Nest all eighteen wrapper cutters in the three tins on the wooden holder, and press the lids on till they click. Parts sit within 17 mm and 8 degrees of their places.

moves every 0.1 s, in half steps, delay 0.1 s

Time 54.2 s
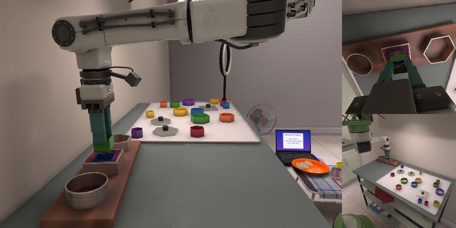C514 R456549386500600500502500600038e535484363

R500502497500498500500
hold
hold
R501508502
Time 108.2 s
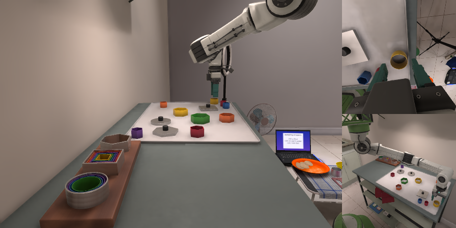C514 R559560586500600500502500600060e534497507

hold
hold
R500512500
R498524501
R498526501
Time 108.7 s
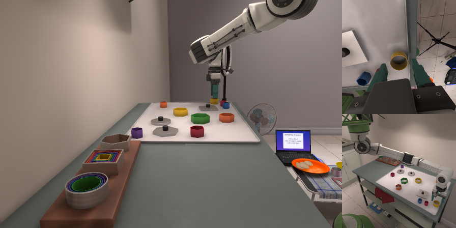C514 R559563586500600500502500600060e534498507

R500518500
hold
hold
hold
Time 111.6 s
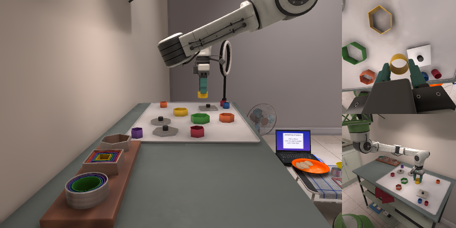C514 R533546529500600501502499600046e501498450

R456500398e493500386
R456500398e502498384
R456498398e509494383
R456500398e517492383
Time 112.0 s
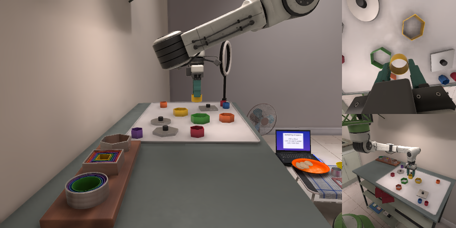C514 R524546507500600501502499600046e501498425

R456500398e524490385
R456500398e531486387
R456498398e538484389
R456498398e545482394
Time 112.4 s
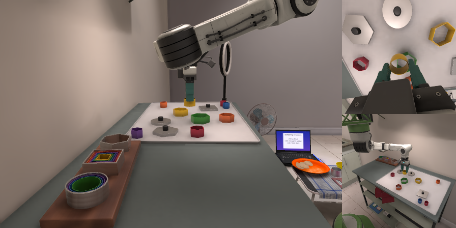C514 R514546485500600500502500600046e508495400

R456498398e552480398
R454500399
R454500399
R456500398
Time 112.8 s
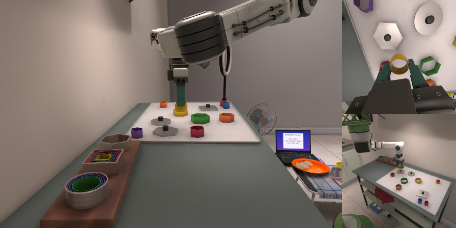C514 R504546464500600500502500600046e520491380

R456498398e561476427
R456498398e559474437
R456500398e557480447
R456500398e554482455
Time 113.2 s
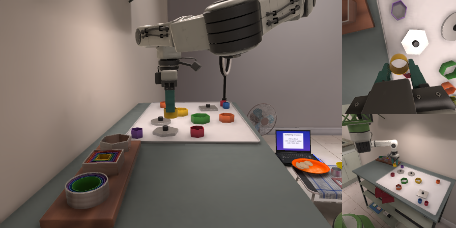C514 R495546442500600500502500600046e533487366

R456500398e549484462
R456498398e543482467
R454498399e539490474
R454498399e537504481
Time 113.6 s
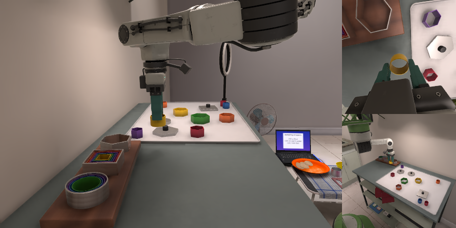C514 R485546420500600500502500600046e542484359

R457500399e529500485
R457500399
R456498398
R456500398
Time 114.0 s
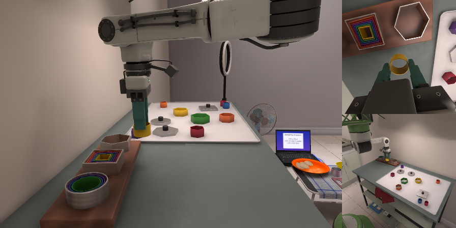C514 R476546398500600500502500600046e547483356

R456500398e500488497
R454500399e490482501
R454498399
R457500402
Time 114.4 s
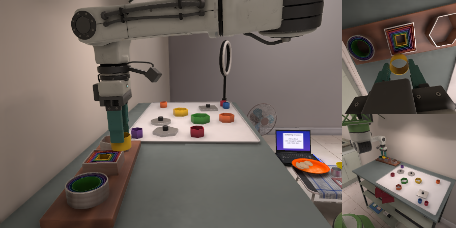C514 R466546376500600500502500600046e545481357

R460504410
R465510424
R475516447
R485520468
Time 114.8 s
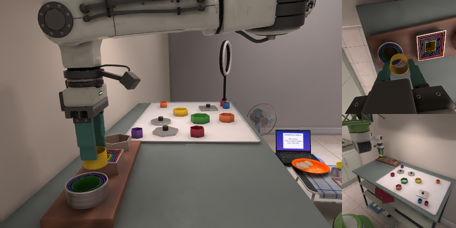C514 R458547358500600500502500600046e540481360

R492514485
hold
hold
hold
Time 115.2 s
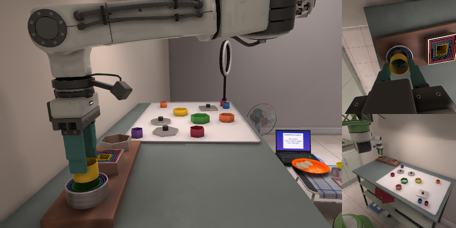C514 R457550355500600500502500600046e539482361

R498508501
R498516501
R498522501
R501522502
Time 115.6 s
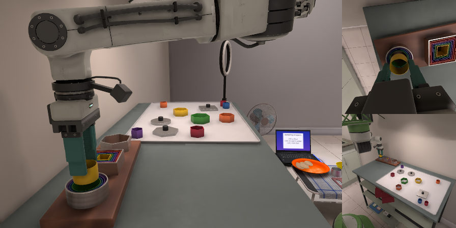C514 R456552355500600500502500600046e538484361

R501522502e497504503
R500520500
R500516500
R501514502
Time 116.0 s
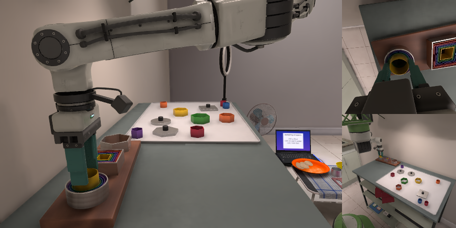C514 R456557356500600500502500600046e538485362

R500506500
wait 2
R500498500500500500510
R500498500500500500506
hold
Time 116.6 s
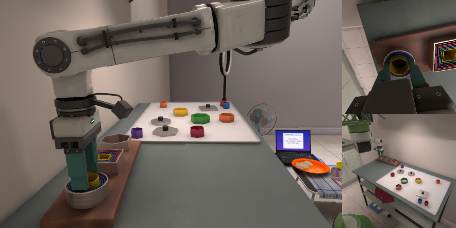C514 R456558355500600500502500600046e537485362

hold
hold
hold
R501496502
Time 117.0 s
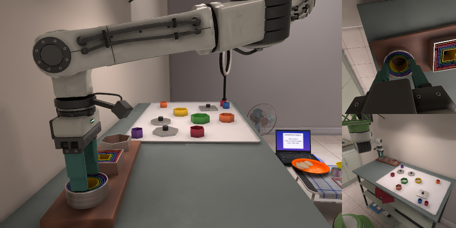C514 R456558356500600500502500600052e537485362

R502476506
R503456516
R506456543
R509470574
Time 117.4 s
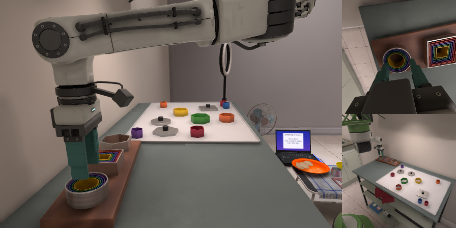C514 R457551360500600500502500600052e539483360

R514486597e506494495
R516496606
R516500609
R516500609
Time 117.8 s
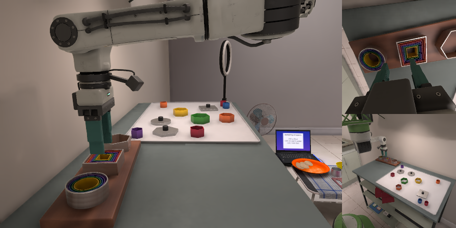C514 R460550381500600500502500600052e540483360

R517500610e482506513
R517500610e476502515
R516500609
R514500610
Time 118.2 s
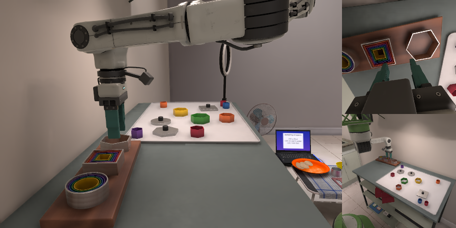C514 R463550405500600500502500600052e535485364

R514500610
R516500609e458504534
R516500609
R516498609
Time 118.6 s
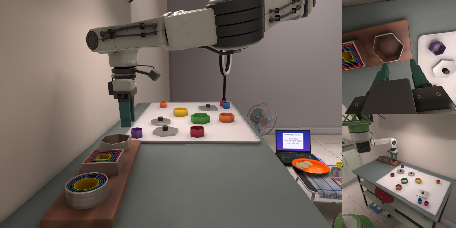C514 R467550428500600500502500600052e526486371

R516500609
R516500609e451508556
R516500609e451502559
R516498609
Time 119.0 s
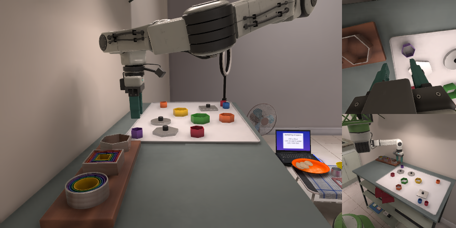C514 R470550451500600500502500600052e516488383

R516500609
R514500610
R514500610e457504581
R516500609e459500584
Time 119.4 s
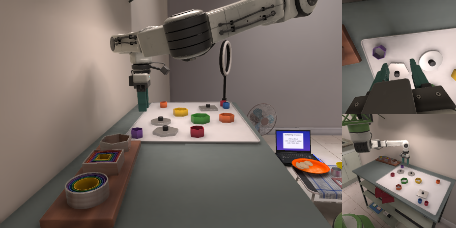C514 R473550475500600500502500600052e506490399

R516500609e465500587
R516500609e470502590
R516500609e474500595
R516500609e480502598
